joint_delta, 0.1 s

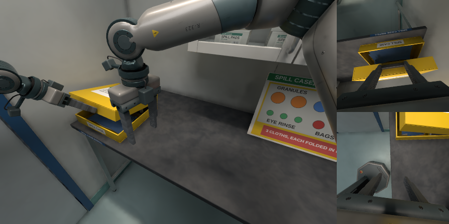R joints 127 8 -103 106 -56 75 40, 453 66 178, 0 0 -100, 75 -66 0, 80. L joints 109 71 -98 116 -91 57 16, 638 334 152, 56 -34 -75, 52 85 0, 80. Torso joints 539. Base. Head -2 36. Camera 142 -2 479, 81 -3 -59, -4 -100 0

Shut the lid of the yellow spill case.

R500499500499500500500500 L483510493502501497478495 B500500500
